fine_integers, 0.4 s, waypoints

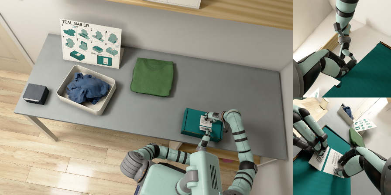R 538 -86 89, 1 0 -100, 19 98 0, 17, tips 12 24 104, 18 54 105, 3 54 105. L 465 -90 96, 91 10 -40, -40 -5 -91, 0, tips 14 -32 104, 18 -44 106, 6 -45 105. Base. Camera -116 164 1496, 42 11 -90, 36 -93 5
53773,-8557,8872,3000,31208,40,1740,1199,2381,10446,1758,5365,10520,322,5397,10494,46498,-8982,9559,-15768,14071,-9193,0,1398,-3209,10356,1806,-4432,10553,607,-4480,10502,0,0,0

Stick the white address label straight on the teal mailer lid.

53729,-8589,8156,3067,31250,-8,1795,1280,2317,10444,1780,5367,10550,325,5468,10544,46618,-8991,9508,-15778,14082,-9182,2284,1235,-1819,10431,1810,-5389,10548,458,-5447,10492,7,-52,-4
